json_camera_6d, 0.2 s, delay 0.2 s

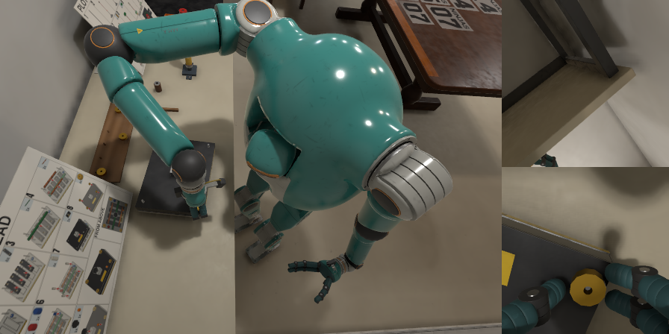R -161 112 746, -12 49 87, 33 84 -43, 29, tips 0 -24 145, 12 23 146, -12 23 146. L 186 401 879, -90 20 -40, 44 36 -82, 126, tips 0 75 145, 12 -74 147, -12 -74 147. Base. Camera 1544, 12 -49 -86
{"right": {"position": [-0.161, 0.112, 0.746], "rotation": [0.937, -0.233, 0.261, 0.328, 0.842, -0.428], "gripper": 0.029, "thumb": [0.000, -0.024, 0.145], "index": [0.012, 0.023, 0.146], "middle": [-0.012, 0.023, 0.146]}, "left": {"position": [0.186, 0.401, 0.879], "rotation": [0.016, 0.911, 0.412, 0.442, 0.364, -0.820], "gripper": 0.126, "thumb": [0.000, 0.075, 0.145], "index": [0.012, -0.074, 0.147], "middle": [-0.012, -0.074, 0.147]}, "base": [0.000, 0.000, 0.000]}

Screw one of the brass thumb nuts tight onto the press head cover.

{"right": {"position": [-0.160, 0.112, 0.746], "rotation": [0.938, -0.230, 0.258, 0.324, 0.843, -0.429], "gripper": 0.012, "thumb": [0.000, -0.010, 0.142], "index": [0.012, 0.013, 0.144], "middle": [-0.012, 0.013, 0.144]}, "left": {"position": [0.186, 0.401, 0.879], "rotation": [0.016, 0.911, 0.413, 0.442, 0.364, -0.820], "gripper": 0.126, "thumb": [0.000, 0.075, 0.145], "index": [0.012, -0.074, 0.147], "middle": [-0.012, -0.074, 0.147]}, "base": [0.000, 0.000, 0.000]}
